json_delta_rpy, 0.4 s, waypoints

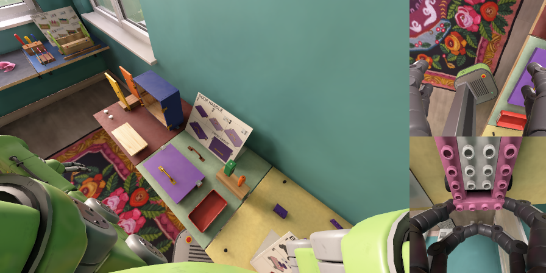R 37 -678 63, -29 -33 -90, 73 -68 0, 56, tips 18 -34 146, 18 38 146, -18 5 139, -18 -5 139. L 268 550 328, 0 0 -100, 90 -44 0, 126, tips 18 74 147, 18 -74 147, -18 -74 147, -18 74 147. Base. Camera 102 5 955, 56 4 -82, 8 -100 0

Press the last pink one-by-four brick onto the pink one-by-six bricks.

{"right": {"position": {"x": 0.0, "y": -0.5, "z": -2.2}, "rotation": {"roll": 0.2, "pitch": -0.4, "yaw": 0.3}, "grip": 0.33, "thumb": {"thumb_x": 1.2, "thumb_y": 40.1, "thumb_z": -15.9}, "index": {"index_x": 2.0, "index_y": -57.0, "index_z": -28.0}, "middle": {"middle_x": 0.0, "middle_y": -23.4, "middle_z": -14.9}, "ring": {"ring_x": 0.0, "ring_y": 24.0, "ring_z": -16.0}}, "left": {"position": {"x": -0.1, "y": -0.1, "z": 0.1}, "rotation": {"roll": 0.0, "pitch": -0.2, "yaw": -0.8}}, "base": {"forward": 0.2, "left": 0.1, "turn_left": 0.0}}
